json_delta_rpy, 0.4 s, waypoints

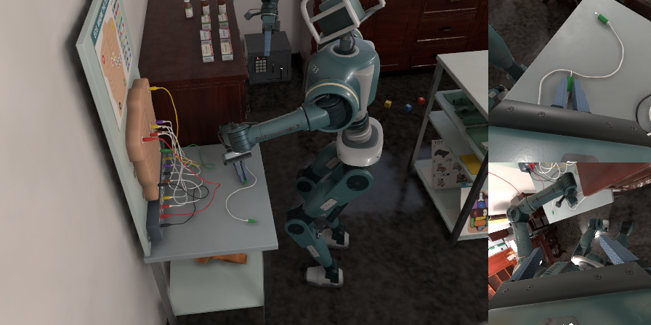R 324 -87 1175, -5 60 -80, 17 -79 -59, 110. L 363 217 761, -42 55 -72, 79 61 0, 11. Base. Camera 18 1448 2028, 20 -71 -68, -97 -23 -4

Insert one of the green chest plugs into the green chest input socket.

{"right": {"position": {"x": -0.2, "y": 0.0, "z": 0.2}}, "left": {"position": {"x": 11.8, "y": 7.2, "z": 92.1}, "rotation": {"roll": -6.8, "pitch": -1.7, "yaw": -11.0}, "grip": 0.00}, "base": {"forward": 0.2, "left": 0.0, "turn_left": 0.0}}
